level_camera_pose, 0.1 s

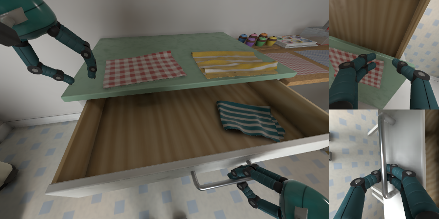R 188 332 58, -43 70 57, -12 -67 73, 0, tips 0 -4 144, 12 2 145, -12 1 145. L -204 139 236, 14 97 20, -91 20 -36, 35, tips 0 27 146, 12 -26 147, -12 -26 147. Base. Head -9 49. Camera 1041, 0 75 66, 100 0 0
R547583264457570557488433573000t500500500i500500500m500500500 L449535309514597520409520464035t500500500i500500500m500500500 B500500500 E500500

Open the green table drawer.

R547583261457570557488433573000t500518489i500486492m500488493 E500499
